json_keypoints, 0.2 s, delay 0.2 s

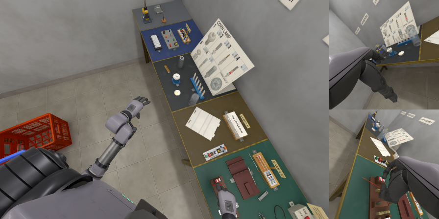R 216 -318 65, 24 -4 -97, 88 43 20, 5, tips 16 32 108, 22 61 110, 5 43 74, -11 40 66, -27 38 60. L 379 290 160, 34 0 -94, -94 0 -34, 96, tips 15 12 123, 26 -105 124, 5 -106 125, -16 -106 122, -40 -102 103. Base. Camera 208 29 885, 31 19 -93, 52 -85 0
{"right": {"points": [187.5, -313.1, 181.8, 205.3, -323.6, 62.9, 227.1, -312.8, 67.8], "thumb": [15.7, 32.2, 108.2], "index": [22.1, 60.6, 109.9], "middle": [5.0, 43.2, 74.3], "ring": [-11.3, 40.2, 66.2], "little": [-27.1, 38.1, 59.6]}, "left": {"points": [338.2, 289.9, 272.6, 324.9, 290.3, 140.0, 433.9, 290.0, 179.9], "thumb": [15.1, 12.0, 123.1], "index": [25.9, -105.5, 124.4], "middle": [5.0, -106.2, 125.3], "ring": [-16.1, -106.4, 121.7], "little": [-39.7, -102.0, 103.2]}, "base": [0.0, 0.0, 0.000]}

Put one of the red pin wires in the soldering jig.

{"right": {"points": [196.9, -299.1, 163.9, 211.9, -301.3, 44.2, 235.8, -297.9, 49.7], "thumb": [15.7, 32.3, 108.1], "index": [21.9, 60.5, 109.9], "middle": [5.0, 43.1, 74.3], "ring": [-11.3, 40.0, 66.7], "little": [-27.0, 38.2, 59.7]}, "left": {"points": [338.3, 290.2, 272.7, 325.1, 290.5, 140.1, 434.1, 290.3, 180.0], "thumb": [15.0, 11.9, 123.1], "index": [25.9, -105.4, 124.4]}, "base": [0.0, -0.1, 0.000]}
